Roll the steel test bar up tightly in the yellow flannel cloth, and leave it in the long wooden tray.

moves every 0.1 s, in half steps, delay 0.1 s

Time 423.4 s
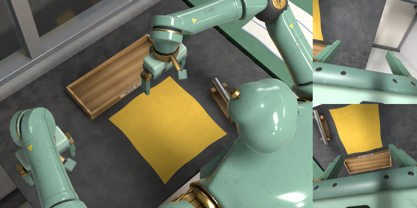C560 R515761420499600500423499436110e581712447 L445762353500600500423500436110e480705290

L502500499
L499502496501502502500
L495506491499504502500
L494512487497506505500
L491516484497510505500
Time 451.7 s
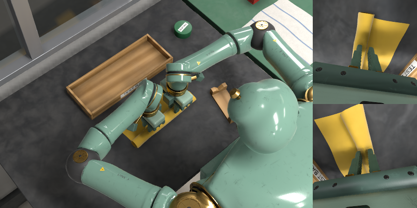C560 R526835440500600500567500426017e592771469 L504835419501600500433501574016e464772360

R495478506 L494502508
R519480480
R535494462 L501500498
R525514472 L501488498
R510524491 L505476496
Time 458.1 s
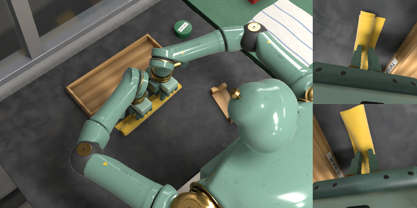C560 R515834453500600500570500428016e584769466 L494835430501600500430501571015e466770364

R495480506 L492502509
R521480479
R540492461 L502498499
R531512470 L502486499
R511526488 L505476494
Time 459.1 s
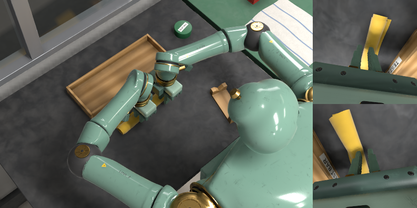C560 R519835448500600500570500429016e588770467 L498834425500600501430500571016e465771362

R471502530 L473506529
R467506535 L467500535
R465508536 L465502536
R467508535 L465502536
R471508534 L468500533
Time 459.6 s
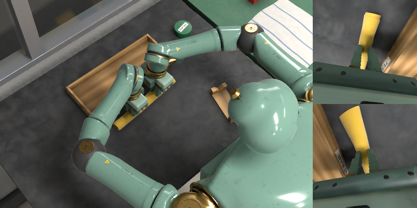C560 R511835457500600500570500429016e581769464 L490835434501600500430501571016e467770366

R481504520 L479502519
hold
R499508502
R501508502 L500502500
hold
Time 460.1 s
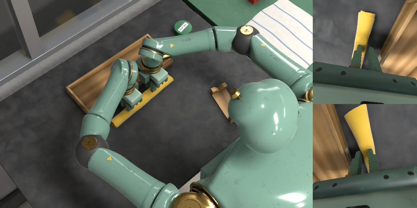C560 R508834459500600500570500429016e579769463 L487835437501600500430500571015e468770368

R501506502500500500504 L500500500501500502505
R501494502 L502488499
R502482499502500499527 L503476497500500500526
R508482493502498499500 L510482491500498500500
R513496488500496500500 L514498485500496500500
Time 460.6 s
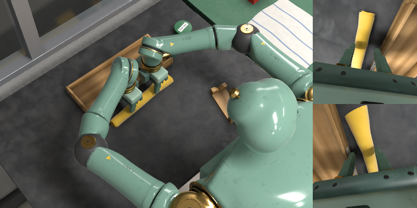C560 R509832459500600500570500429047e580767463 L488832436500600500430500571047e468768367

R510520491 L512520490
R503536495 L503536497
R499534498 L500536500
R499524498 L499524498
R501512498 L501510498
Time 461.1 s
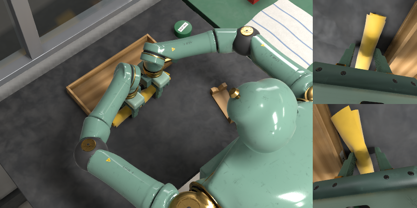C560 R510839458500600500571500430047e580771463 L489839435500600500429500570047e468772367

L502502499
hold
R500500500500500500468 L500500500500500500469
hold
hold
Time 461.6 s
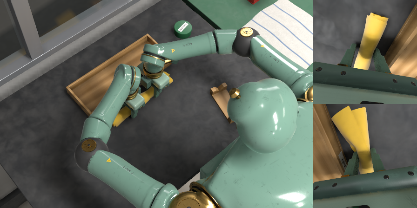C560 R510839458500600500571500430028e580771463 L489839435500600500429500570028e468772367

hold
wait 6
R502476499 L499476498
R502452499 L499452498
R499430502503500503500 L497430503503500503500
R497424509506502505500 L490424509506502505500
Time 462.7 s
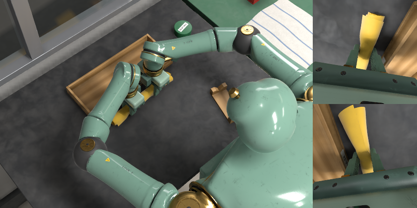C560 R509833458500600500571500430028e581767464 L489833435500600500429500570028e467768366

R480438529508504506500 L476438530509502508500
R465460550509504508500 L459458552509502510500
R457482563509504510500 L449478566510504512500
R453494566512504511500 L448492570512504511500
R453500566512504511500 L448500568512502511500
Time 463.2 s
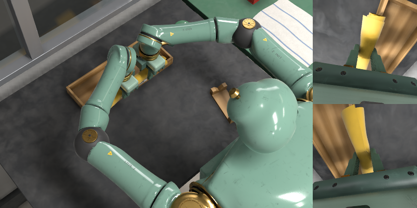C560 R501822470493599507568510428028e576762461 L480822447493599508432490573028e472762373

R451502567511504509500 L446500569512502511500
R451502567511504509500 L444500571512504513500
R454500562512504511500 L449500566512504511500
R474500539 L470498538509502508500
R493498512 L489496512
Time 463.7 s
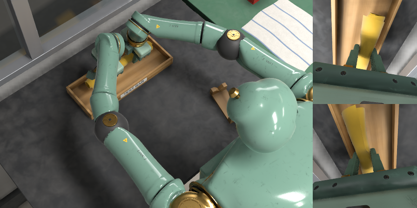C560 R489823487484597517564523427028e564764450 L467823466486597518436478574028e484764384

hold
R502496499502500499500
hold
R504498499
hold
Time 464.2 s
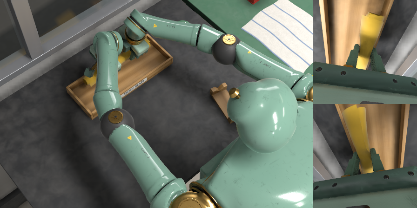C560 R488823488484597518564524427028e564764449 L466823466485597519437476574028e485764384

hold
hold
R508524491 L506522492
R516546485 L512544484
R519550482 L517548480
